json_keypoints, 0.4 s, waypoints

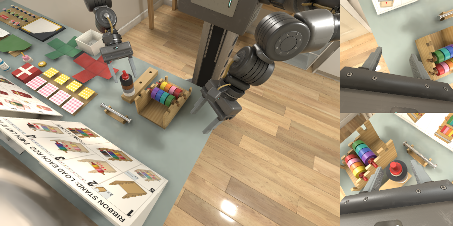R 609 -97 948, 36 63 -68, 87 -50 0, 66. L 623 243 982, 40 -23 -89, -50 -87 0, 66. Camera 903 304 1437, -45 -29 -84, -58 81 3
{"right": {"points": [565.4, -173.2, 1029.7, 571.7, -75.6, 947.9, 646.5, -118.4, 948.0]}, "left": {"points": [575.9, 270.1, 1089.1, 602.0, 205.6, 982.3, 644.9, 280.3, 982.4]}}

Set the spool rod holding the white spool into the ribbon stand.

{"right": {"points": [550.8, -199.0, 937.5, 572.0, -76.6, 908.7, 646.6, -119.9, 908.7]}, "left": {"points": [575.8, 270.9, 1088.8, 602.0, 206.3, 982.0, 644.9, 281.1, 982.1]}}
